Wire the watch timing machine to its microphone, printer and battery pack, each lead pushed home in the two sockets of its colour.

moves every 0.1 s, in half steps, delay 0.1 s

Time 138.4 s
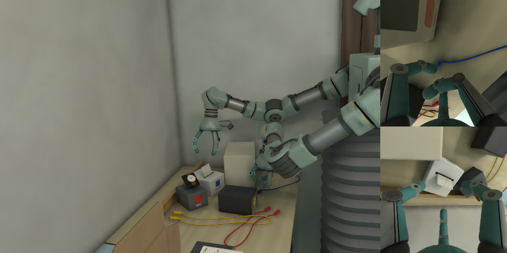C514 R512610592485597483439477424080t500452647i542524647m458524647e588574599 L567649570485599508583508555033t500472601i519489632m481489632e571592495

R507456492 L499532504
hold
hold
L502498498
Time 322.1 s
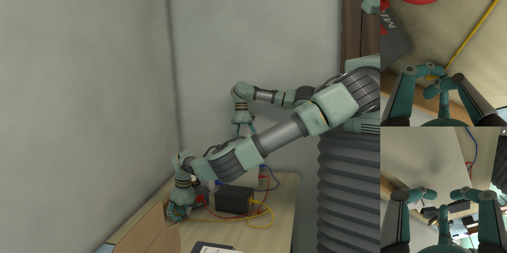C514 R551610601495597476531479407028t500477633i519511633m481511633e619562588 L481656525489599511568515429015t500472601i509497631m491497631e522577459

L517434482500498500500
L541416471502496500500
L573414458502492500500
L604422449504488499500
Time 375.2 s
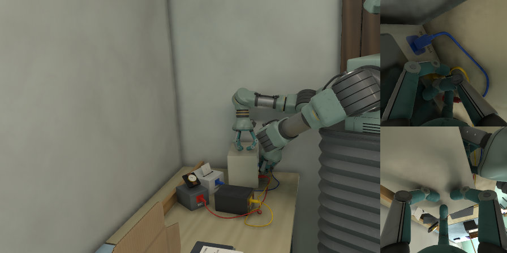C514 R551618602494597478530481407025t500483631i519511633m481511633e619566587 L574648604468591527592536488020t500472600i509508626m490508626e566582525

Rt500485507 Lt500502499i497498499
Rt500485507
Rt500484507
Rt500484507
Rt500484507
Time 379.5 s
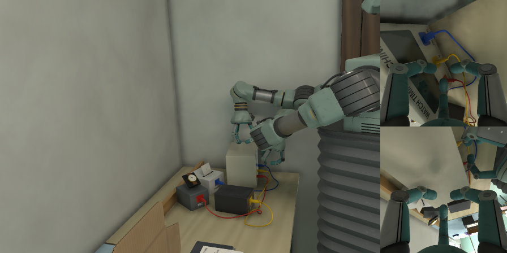C514 R550610601495597476531479407029t500477633i519511633m481511633e618561588 L577634601468591526593536488030t500523633i520488632m480488632e562579524

R470472447504486507500t500485510i519511514m481511514 L475488411500506498500
R465490411504476511500t500474514i523513513m478513513 L467492384497510497500
R465510381507466515500t500471510i524514508m476514508 L461498365497514497500
R466518366508456519500t500473504i523514502m476514502 L457498356497516497500
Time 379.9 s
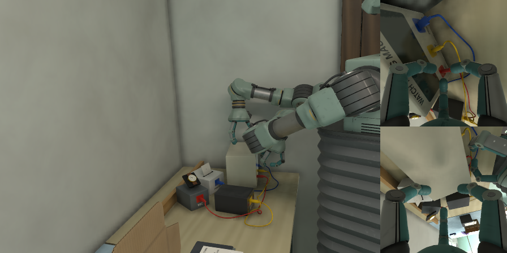C514 R546607596493597477537481409067t500460642i537521645m463522645e616561585 L574633590469591527592535486030t500523633i520488632m480488632e552580516

R466520360509450523500t500477500i521512500m479512500 L456498352497516497500
R468520358511446524500t500484499 L458498349497518495500
R468520358512444526500i507504499 L458500349497518495500
R466520358513444524500 L458500351497518495500
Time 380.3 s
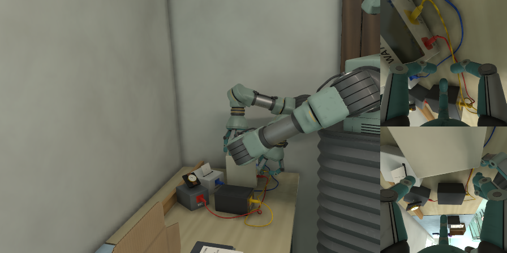C514 R540610574488597479561491421127t500429647i563536647m438536647e615571579 L568633567474592529592533477030t500523633i520488632m480488632e537583498

R467524364513448522500t500499500 L459500353497516495500
R469530374512454520500 L460498359497516497500
R475540393510462516500e485538430 L465498373497514497500
R482548414507472513500 L471498390500510498500
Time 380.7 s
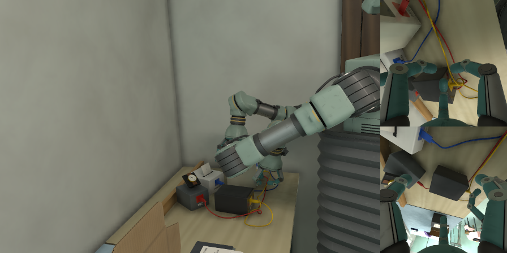C514 R534614552482597482581505442133t500425646i565538646m436537647e612578568 L561634544480593530590530468030t500523633i520488632m480488632e526582474

R490554443506482509500 L477506413500508498500
R497554468503490505500 L484512434
R501538487 L491512459
R503520495
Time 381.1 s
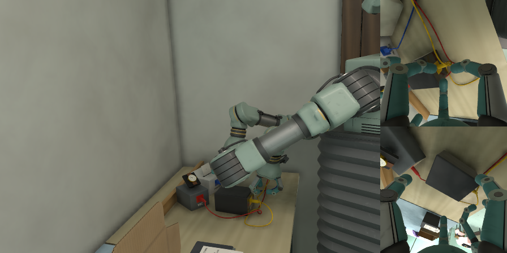C514 R531623541478596483588512454133t500425646i565538646m436537647e611584560 L556635528482593531588529463030t500523633i520488632m480488632e523580455

hold
hold
hold
hold
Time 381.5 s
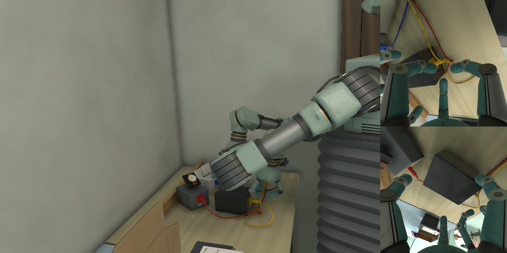C514 R531626540478596483588512454133t500425646i565538646m436537647e612585559 L555636525483593531588529463030t500523633i520488632m480488632e523580452

hold
hold
R503496503 L505498503
hold
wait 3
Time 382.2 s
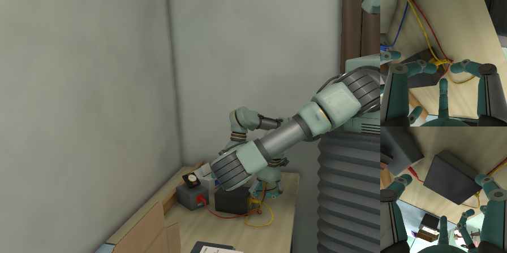C514 R531626540478596483588512454133t500425646i565538646m436537647e612585559 L556636526483593531588529463030t500523633i520488632m480488632e523580452

Lt500493503
Lt500484504
Lt500478496
Lt500473484
Lt500474481
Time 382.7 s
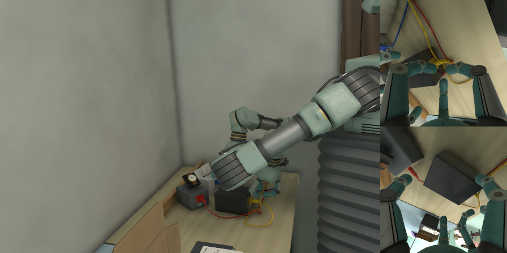C514 R531626540478596483588512454133t500425646i565538646m436537647e612585559 L556636526483593531588529463021t500509636i520488632m480488632e523580452

Lt500477478
Lt500480479
hold
hold
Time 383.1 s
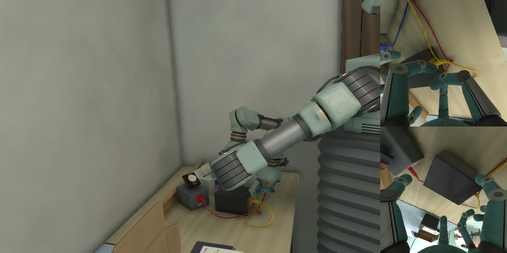C514 R531626540478596483588512454133t500425646i565538646m436537647e612585559 L556636526483593531588529463029t500479610i520488632m480488632e523580452

Lt500498498
hold
hold
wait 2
R504522499 L504514507t500500499
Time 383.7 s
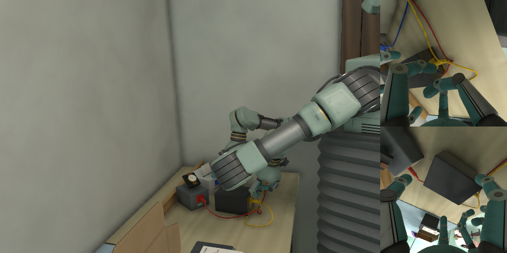C514 R531626540478596483588512454133t500425646i565538646m436537647e612585559 L556636526483593531588529463033t500472602i520488632m480488632e523580452

R504546499 L503534516t500499500
R504568499 L504550518t500499500
R504570501 L501554516t500500501
R502562502 L500546510
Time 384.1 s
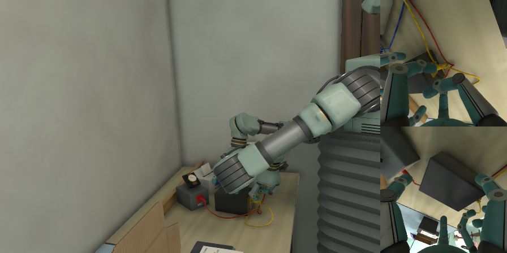C514 R531633540478596483588512454133t500425646i565538646m436537647e613587558 L556641528483594531588529463034t500471602i520488632m480488632e525583453

R504550499 L499538504
R504532499 L500522502
hold
hold
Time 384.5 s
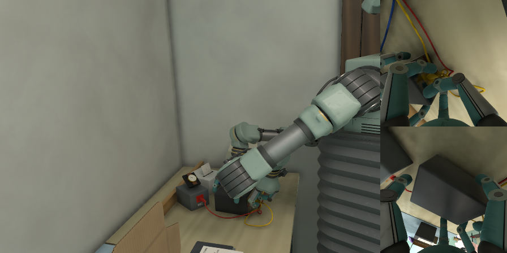C514 R531641540478596483588512454133t500425646i565538646m436537647e614589557 L555648529483593531588529463033t500472603i520489632m480488632e527586453

hold
hold
Rt500505500i496498500m503498500
Rt500506500i495497500m504497500
hold
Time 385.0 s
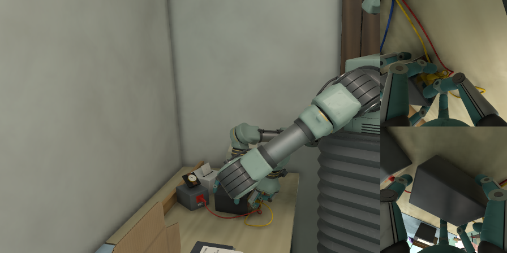C514 R531642541478596483588512454129t500428646i563536647m437536647e614590556 L555648529483593531588529463033t500472603i520489632m480488632e527586453

Rt500503500i495497500m504498500
Ri495497500m504498500
Rt500502500i495497500m504498500
Rt500502500i495497500m504498500
Rt500503500i500500501m504498500
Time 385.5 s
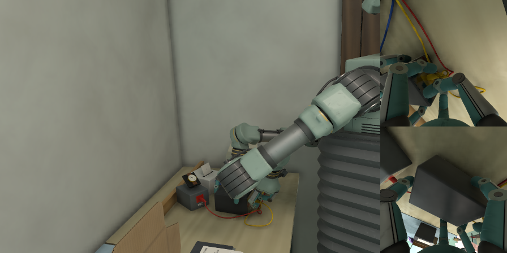C514 R531642541478596483588512454117t500432646i557533646m443533647e614590556 L555648529483593531588529463033t500472603i520489632m480488632e527586453

Rt500503500m504498500
Rt500504500m499500500 L502498500
Rt500511501i481489500m516491500
Rt500525500i463479496m533481497
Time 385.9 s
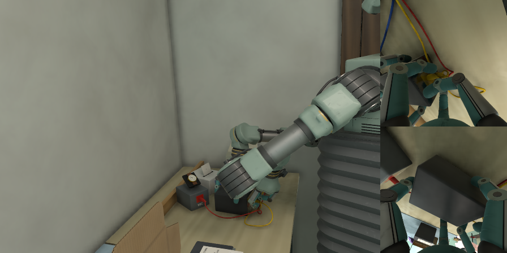C514 R531642541478596483588512454114t500435646i558533647m445532647e614590556 L555648529483593531588529463033t500472603i520489632m480488632e527586453

R504496499500500500500t500537497i451472488m547473489
Ri453474489
Rm546476489
hold
Ri453474489
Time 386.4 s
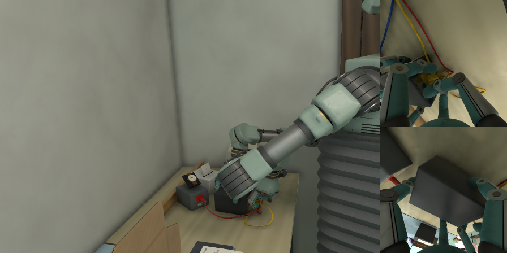C514 R530642540478596483588512454107t500438647i554531647m447530647e614589556 L555648529483593531588529463033t500472603i520489632m480488632e527587453

hold
hold
hold
Li495502502m504503502
Li495503500m505503500
